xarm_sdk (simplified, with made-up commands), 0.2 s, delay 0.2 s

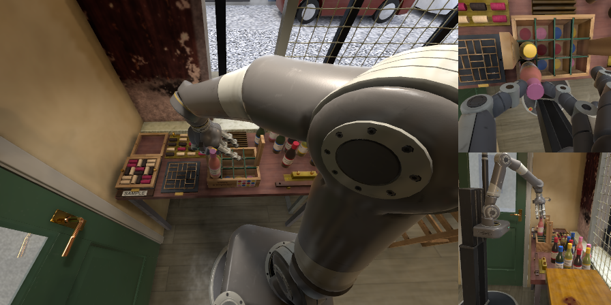R 404 311 1122, 18 -8 -98, 11 -99 10, 20, tips 0 -23 175, 30 94 177, 0 20 178, -30 107 171. Base. Camera 13 170 1663, 59 11 -80, 18 -98 0
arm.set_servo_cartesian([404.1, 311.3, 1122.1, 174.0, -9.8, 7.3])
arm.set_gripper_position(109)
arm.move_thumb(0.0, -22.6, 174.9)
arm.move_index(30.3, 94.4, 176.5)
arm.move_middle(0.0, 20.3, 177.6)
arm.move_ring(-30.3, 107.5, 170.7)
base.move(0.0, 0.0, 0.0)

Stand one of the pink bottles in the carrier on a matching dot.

arm.set_servo_cartesian([403.6, 311.6, 1076.9, 174.0, -9.8, 7.3])
arm.set_gripper_position(28)
arm.move_thumb(0.0, 11.2, 156.7)
arm.move_index(30.3, 95.0, 176.1)
arm.move_middle(0.0, -31.5, 143.9)
arm.move_ring(-30.3, 108.6, 169.8)
